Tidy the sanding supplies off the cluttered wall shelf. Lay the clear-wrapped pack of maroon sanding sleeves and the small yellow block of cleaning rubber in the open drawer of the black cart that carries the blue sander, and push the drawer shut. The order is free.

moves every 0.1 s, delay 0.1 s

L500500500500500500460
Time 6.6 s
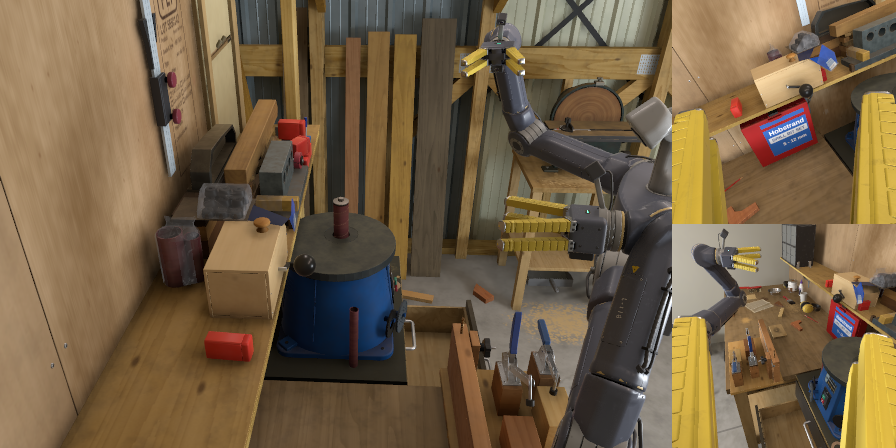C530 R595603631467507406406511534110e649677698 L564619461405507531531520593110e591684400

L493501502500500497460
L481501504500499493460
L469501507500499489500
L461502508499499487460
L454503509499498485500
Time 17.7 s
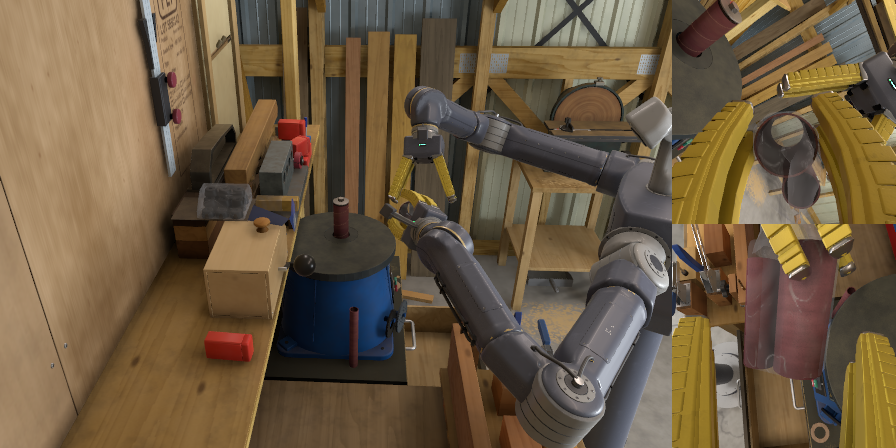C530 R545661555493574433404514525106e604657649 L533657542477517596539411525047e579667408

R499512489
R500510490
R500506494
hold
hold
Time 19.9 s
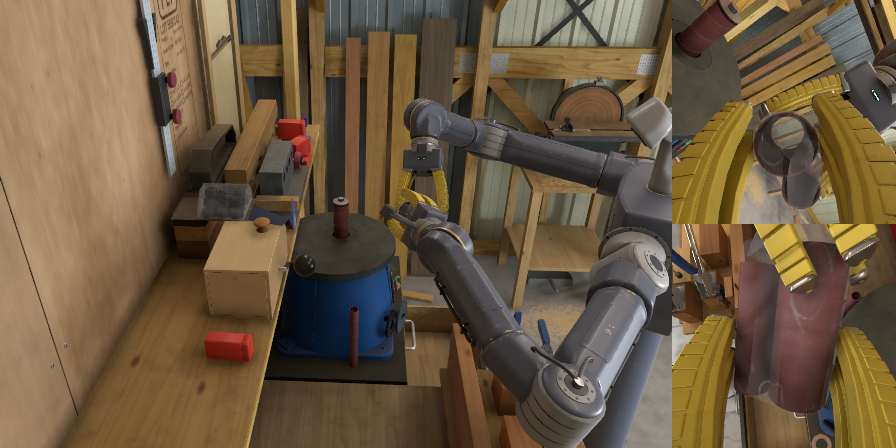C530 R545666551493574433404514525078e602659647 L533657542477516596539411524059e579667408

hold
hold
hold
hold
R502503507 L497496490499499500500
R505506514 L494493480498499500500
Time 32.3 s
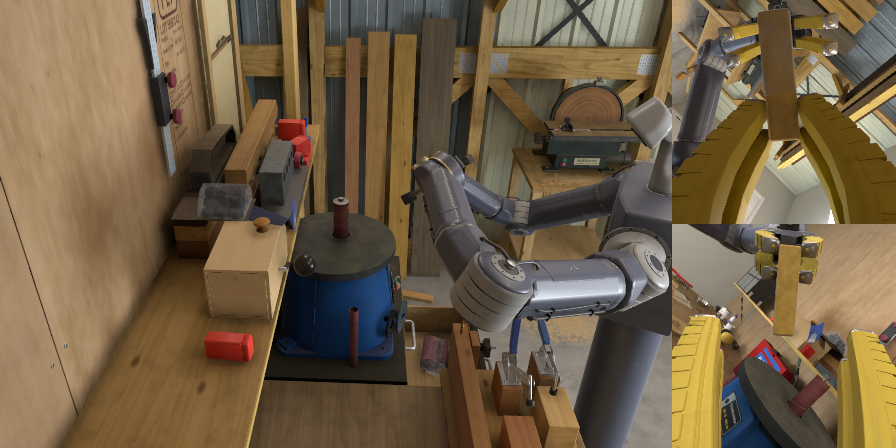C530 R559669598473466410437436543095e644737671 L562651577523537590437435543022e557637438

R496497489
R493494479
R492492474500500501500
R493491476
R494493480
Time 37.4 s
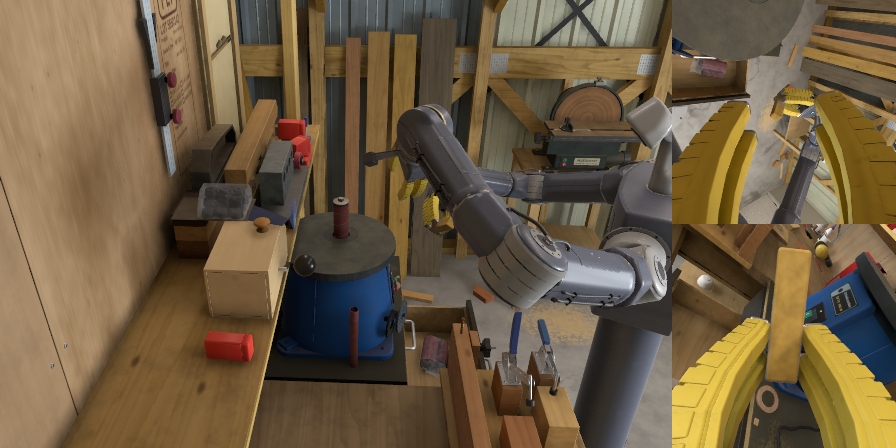C530 R567717616476532409418443501022e662718694 L531644551490579561478439576052e566619439

R510552510518498491500 L479503499484502512500
R509554505517499491500 L479503500484503511500
R508554496516499491500 L480503500485503510500
R507552487514499491500 L482503500486502509500e501482523
R505548476511499492500 L485502500489501508500
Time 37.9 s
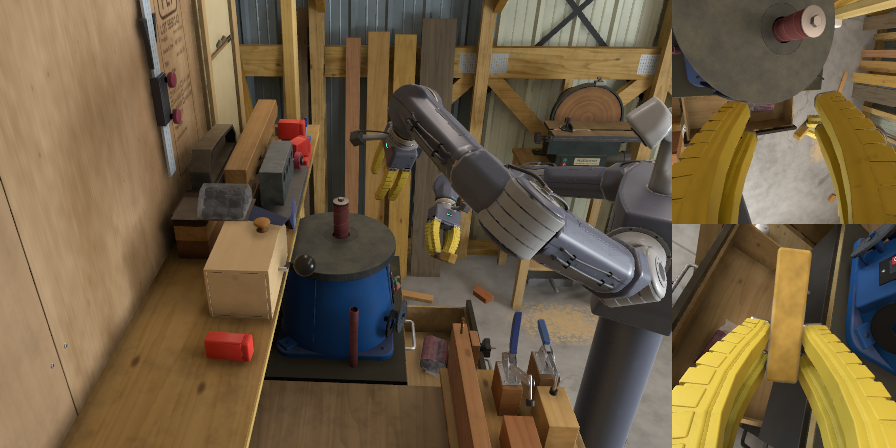C530 R572746618486562423410459484022e660716694 L520646551476589538493459591052e567607451

R503543468508500493500 L489502500491501506500
R502538461506500494500 L494501500495501504500
R502536458506500494500
R503536457507500494500
R503536458508501493500
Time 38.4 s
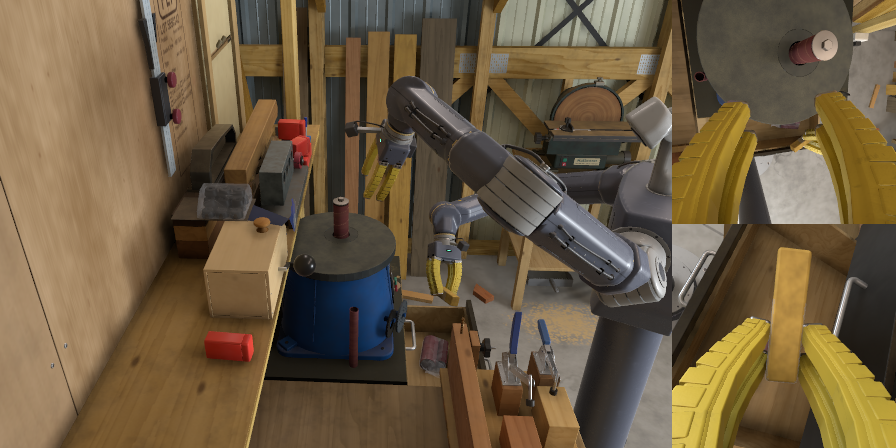C530 R574768600495573432406474478022e648723684 L516646551470591529497469595052e567604455

R503536460510501493500
R504535462512501493500
R504534468513501493500e473508471 L500500500
R504536474512501494500
R504543479510501495500
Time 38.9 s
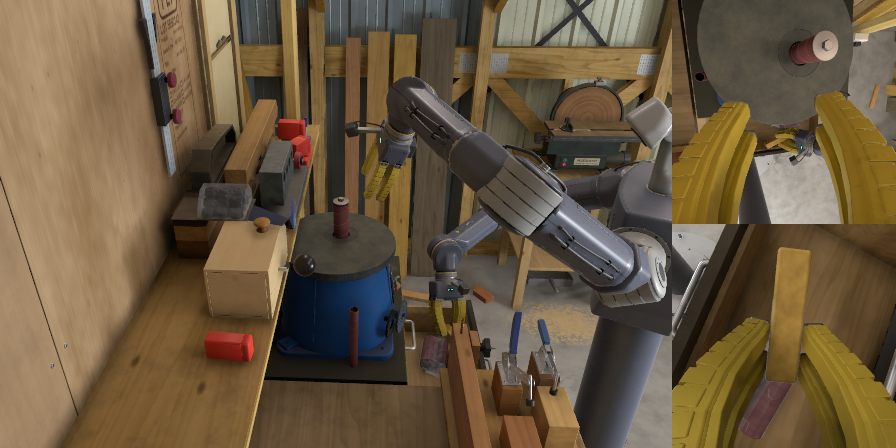C530 R576787580505585448403491476022e634728669 L516646551470591529497469595052e567604456

R503549483508501496500
R503550488506501497500
R502548491504500498500
R501541495
R501534497501500500500
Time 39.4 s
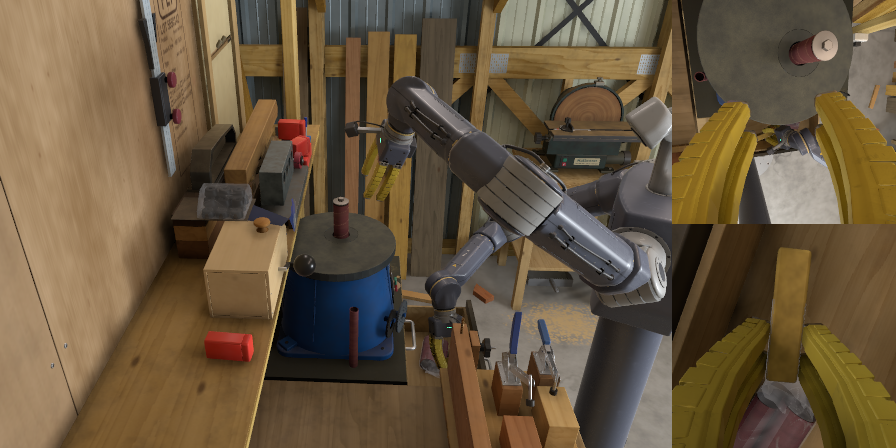C530 R577812573510590458403500477022e630738655 L516646551470591529497469595052e567604455

R501525498
R500519499
R500515500
R501513499
R500508499
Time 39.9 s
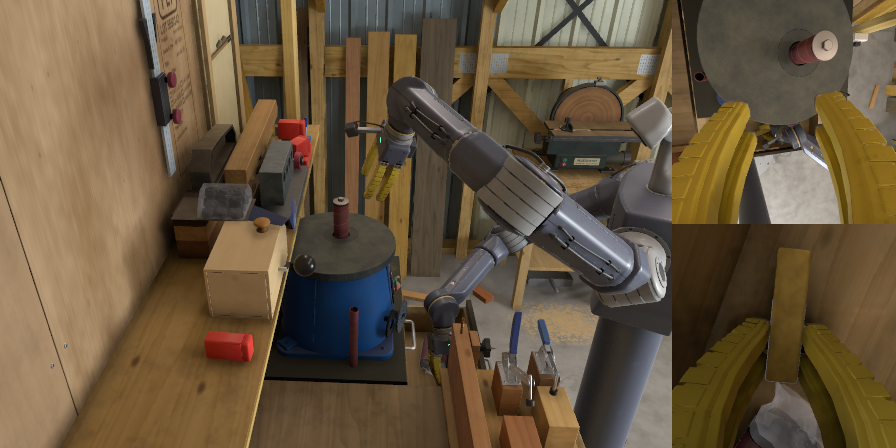C530 R578824572510590458403500477022e632742651 L516646551470591529497469595052e567604455

hold
hold
hold
R500499500500500500532
hold
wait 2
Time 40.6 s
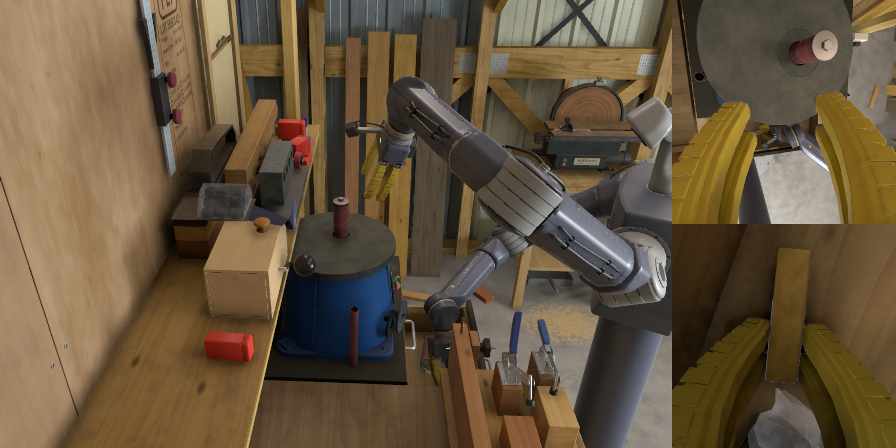C530 R578825572510590459403500477023e632743651 L516646551470591529497469595052e567604455

hold
hold
hold
hold
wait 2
R500490500e501498504
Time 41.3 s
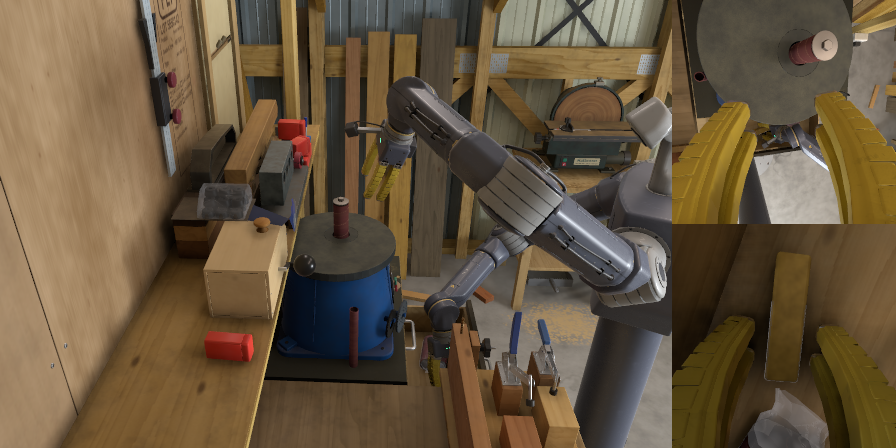C530 R577825572510590458403500477051e632743651 L516646551470591529497469595052e567604455

R501478501500501500500e500494509
R501470502
R502466503499502500500
R503460506497504501500
R505454510495507501500
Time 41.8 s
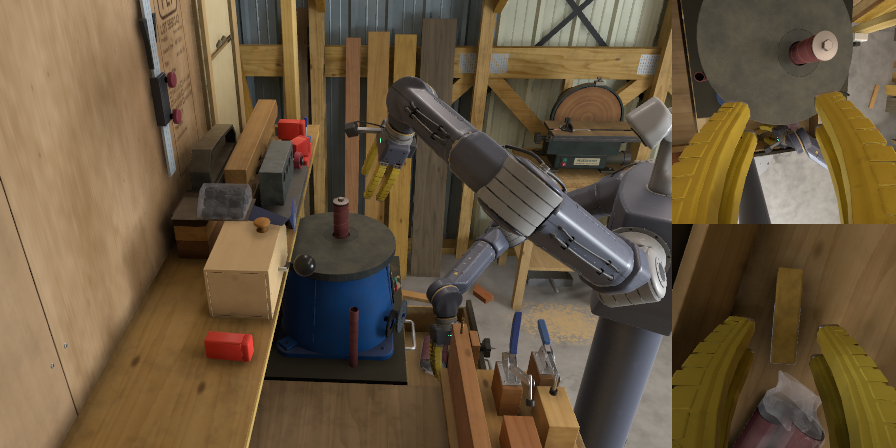C530 R578812573508590458402499479051e632738656 L516646551470591529497469595052e567604455

R508456514494509502500
R510461517492511503500
R512468520490513503500
R514474522489515503500
R515480522489515503500e553513525
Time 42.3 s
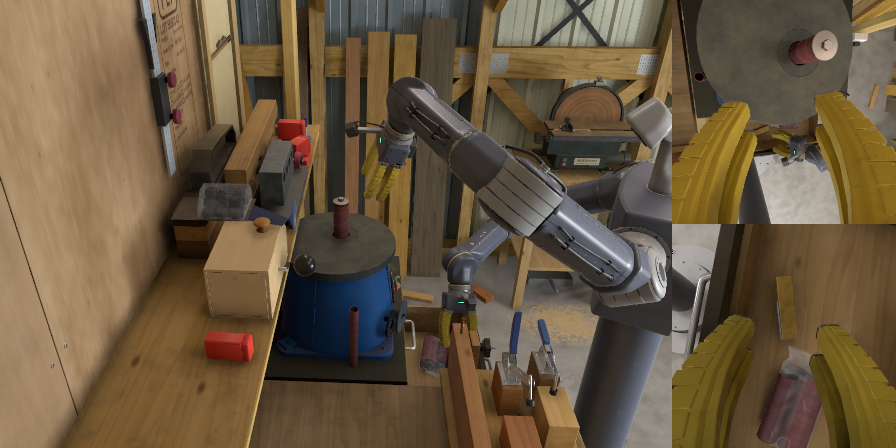C530 R584789582492583444400492503051e650735676 L516646551470591529497469595052e567604455

R517485523490516504500
R519490524490516504500
R523493525490516504500
R527498526490516503500
R530503526490516503500
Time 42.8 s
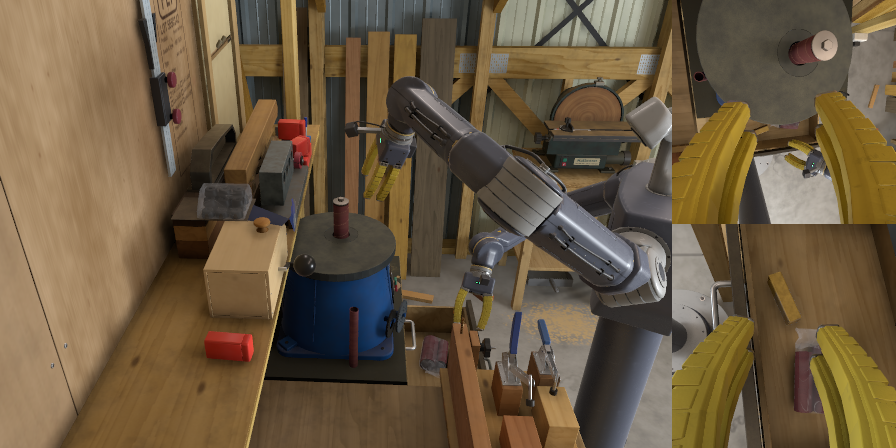C530 R595784595469571436406489533051e681741686 L516646551470591529497469595052e567604455

R535508526490517504500
R538512526491517504500
R541517527492517503500
R541521526492517503500
R538524525493517503500
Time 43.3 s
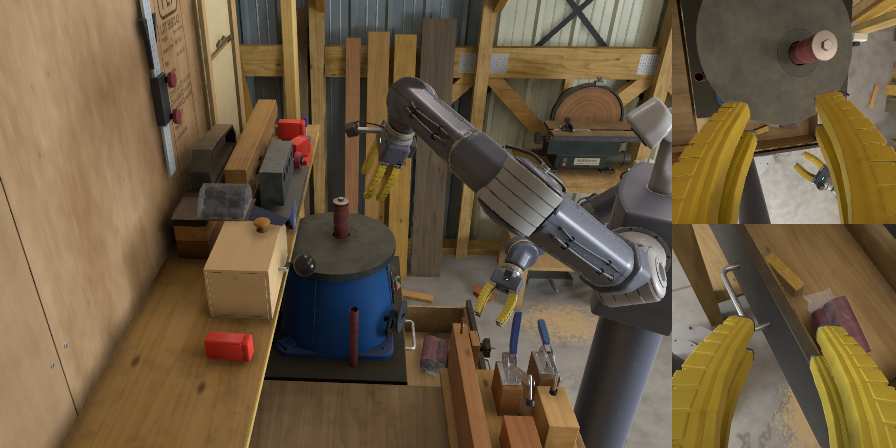C530 R615791610446558439422491562051e721740687 L516646551470591529497469595052e567604455

R533525523493517502500
R525526521494518502500
R518526519495519502500
R509528515496519502500
R502528513496518501500
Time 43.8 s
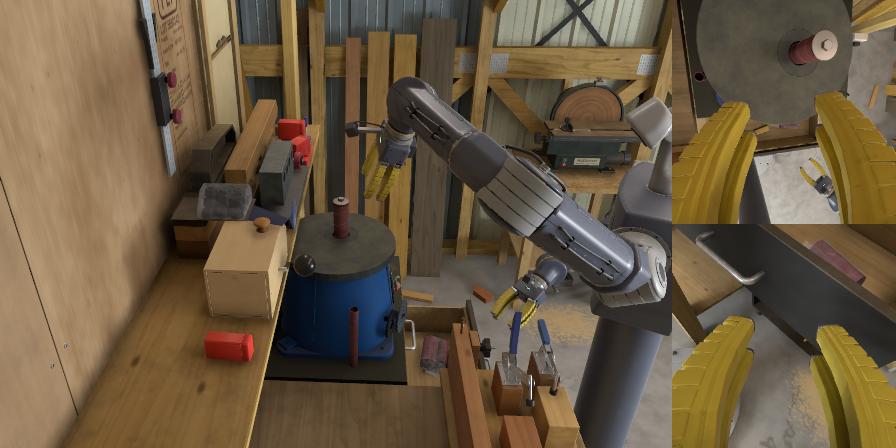C530 R627804620426550455446497584051e745742677 L516646551470591529497469595052e567604455

R496527510497517501500
R491524509498515501500
R488520507499512500500
R484514506499509500500
R479508504499506500500
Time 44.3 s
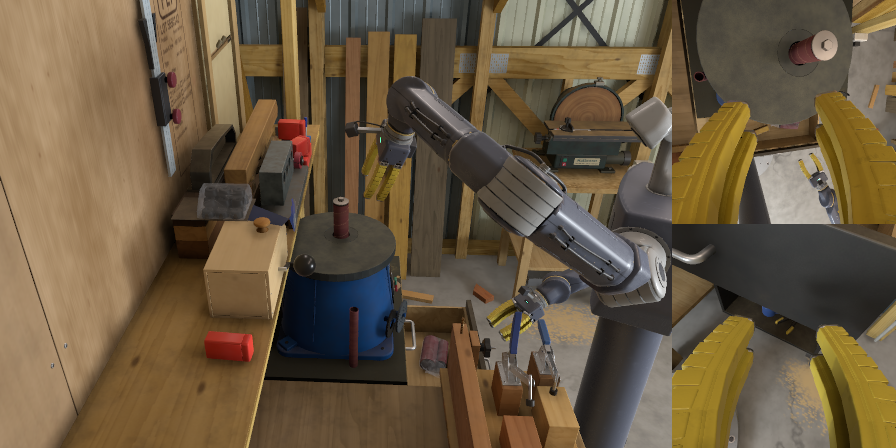C530 R622815625417547471468500595051e750756657 L516646551470591529497469595052e567604455

R475504502
R473501502
R474500501
R473500501
R470500502
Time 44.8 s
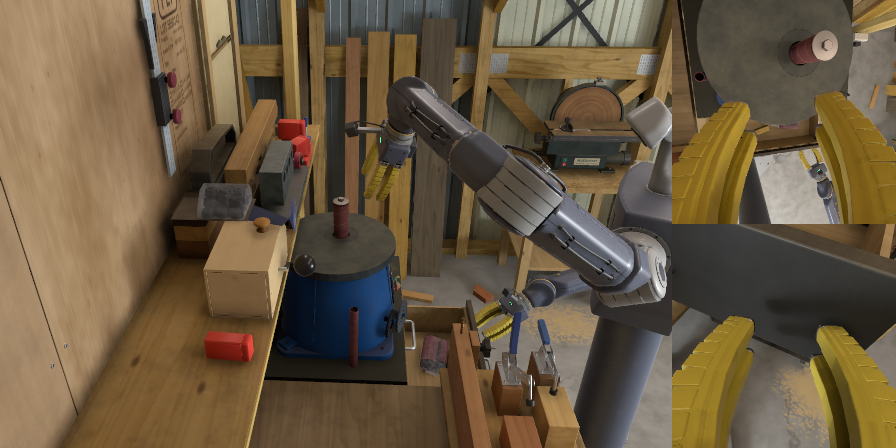C530 R609817626416547473470501595050e740763653 L516646551470591529497469595052e567604456

R462499503e467513500
R457500503e460513501
R453500503e456512500
R451500503e454510500
R451499503e453508500
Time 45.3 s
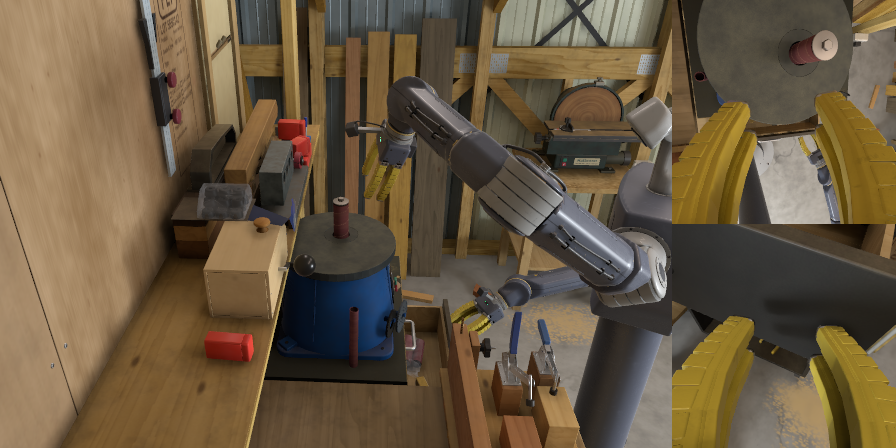C530 R587817627416547473470501595050e720769653 L516646551470591529497469595052e567604455

R452499503e454506500
R452499503e454504499
R453500503e454502499
R458500503e459499499
R465500502e466498500
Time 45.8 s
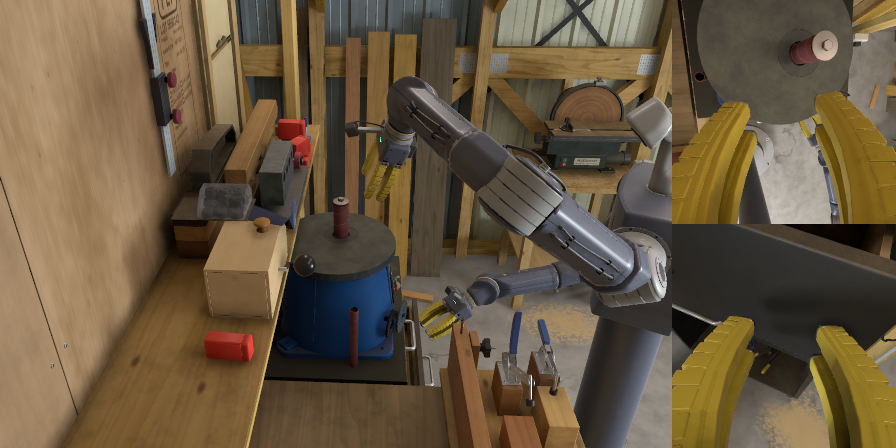C530 R562816628416547473470501595050e696771652 L516646551470591529497469595052e567604455

R474500502
R480500502
R485500501
R488500500
R494500500
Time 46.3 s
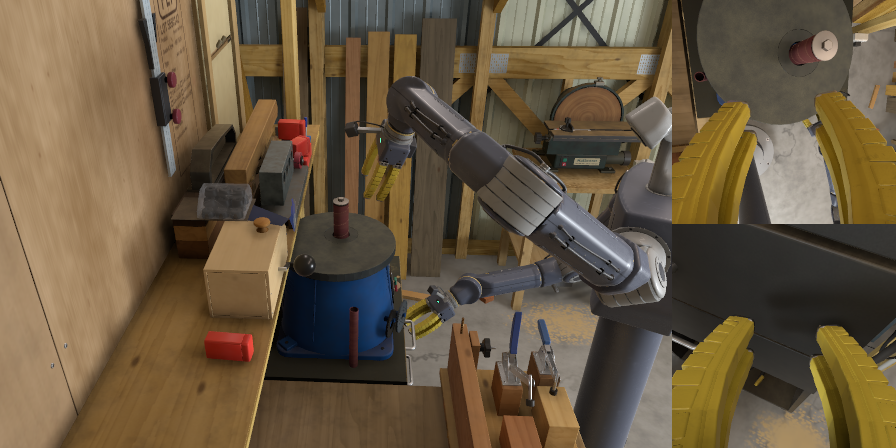C530 R552816629416547473470501595051e686770652 L516646551470591529497469595052e567604455

hold
hold
R509499500500500500540
R520498499500500500540
R530496498500500500540
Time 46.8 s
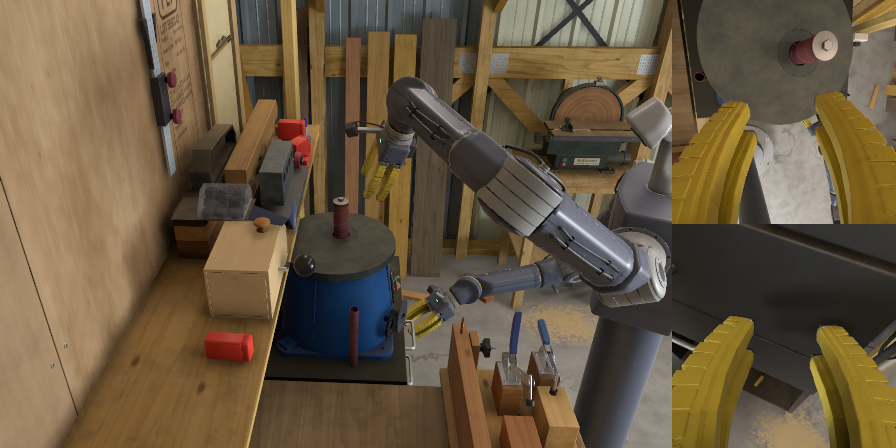C530 R555816629416547473470501595053e689770652 L516646551470591529497469595052e567604455

R533493498500500500540
R533490498500500500540
R532488498500500500533
R527488498
R521490498
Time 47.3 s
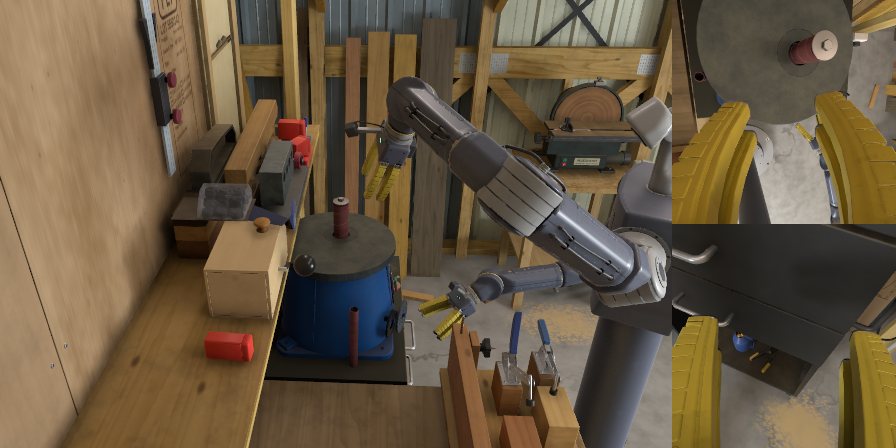C530 R572811628416548474470500596110e707771652 L516646551470591529497469595052e567604455

R512493499
hold
hold
hold
hold
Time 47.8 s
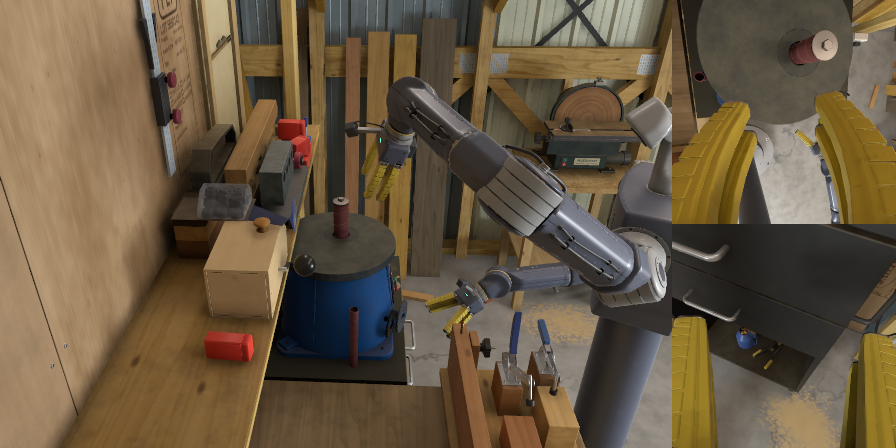C530 R575809628416548474470501595110e710771653 L516646551470591529497469595052e567604455

hold
hold
hold
hold
hold
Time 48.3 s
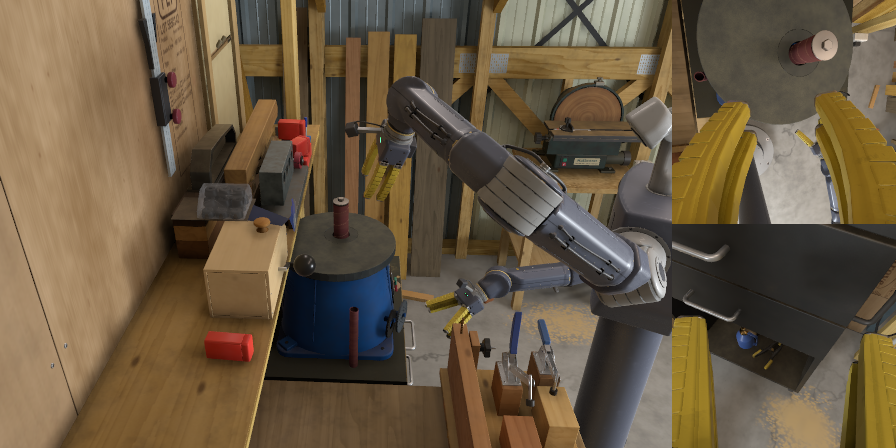C530 R575809628416548473470501595110e710771653 L516646551470591529497469595052e567604455

done
